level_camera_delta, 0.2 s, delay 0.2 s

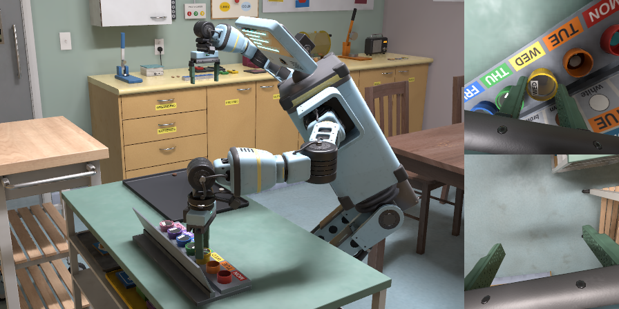R -116 367 2275, -1 100 0, -80 -1 -60, 110. L -78 646 1259, 0 100 -1, -23 -1 -97, 40. Base. Camera 702, 0 29 96, 100 0 0

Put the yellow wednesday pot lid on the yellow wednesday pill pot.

R500500500 L500506500500500500515
